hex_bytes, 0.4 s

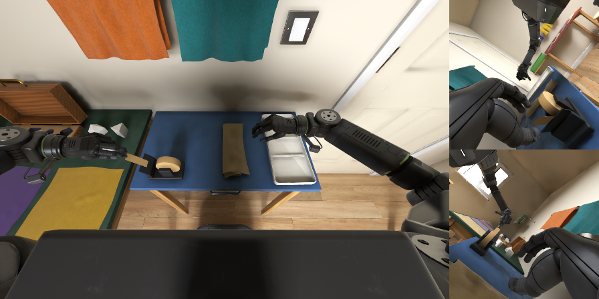R 117 410 305, -71 71 1, -71 -71 0, 33, tips 13 17 104, 20 62 105, 5 62 105, -8 34 56, -18 33 50. L -321 394 225, 48 84 26, -87 50 0, 32, tips 13 -17 104, 20 -61 106, 6 -62 106, -8 -34 55, -18 -33 50. Base. Head 0 58. Camera 1337, 0 85 53, 100 0 0

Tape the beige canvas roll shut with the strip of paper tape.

80080080080080080099C8008008008008008008008008008008008008008008008097F68FC800800800999800800800800800800800800800800800800800800800800800800800800
